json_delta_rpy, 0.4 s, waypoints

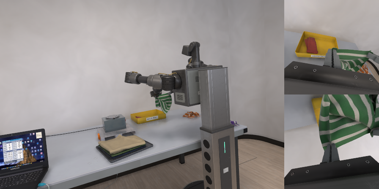R 578 -56 309, 86 27 -43, -25 96 11, 3. L 579 123 309, 86 -27 -42, -24 -96 12, 3. Base. Camera -990 898 545, 92 -37 -12, -38 -92 -11

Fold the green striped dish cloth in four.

{"right": {"position": {"x": -1.0, "y": -0.4, "z": 0.6}, "rotation": {"roll": 0.0, "pitch": 0.0, "yaw": -0.1}, "grip": 0.04}, "left": {"position": {"x": -0.5, "y": 0.3, "z": 0.3}, "rotation": {"roll": 0.2, "pitch": 0.0, "yaw": 0.1}, "grip": 0.00}}
